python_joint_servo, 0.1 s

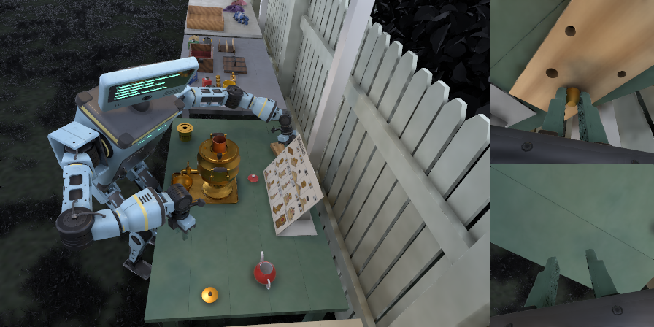R joints 122 46 -95 114 -91 86 -10, 471 -203 152, 0 0 -100, 97 -22 0, 34. L joints 100 63 -83 49 103 -58 -35, 585 625 45, 33 -9 -94, 26 96 0, 16. Torso joints 350. Base. Camera 942 -732 1155, -31 68 -67, 87 49 9
right.servo_j([2.133, 0.811, -1.663, 1.985, -1.591, 1.498, -0.170])
right.gripper.move(0.034)
left.servo_j([1.739, 1.107, -1.443, 0.852, 1.792, -1.011, -0.618])
left.gripper.move(0.016)
torso.move(0.350)
base.move(0.000, 0.000, 0.000)

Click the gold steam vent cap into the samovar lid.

right.servo_j([2.105, 0.794, -1.670, 1.867, -1.606, 1.477, -0.269])
left.servo_j([1.819, 1.140, -1.475, 0.897, 1.794, -1.074, -0.643])
left.gripper.move(0.000)
torso.move(0.353)
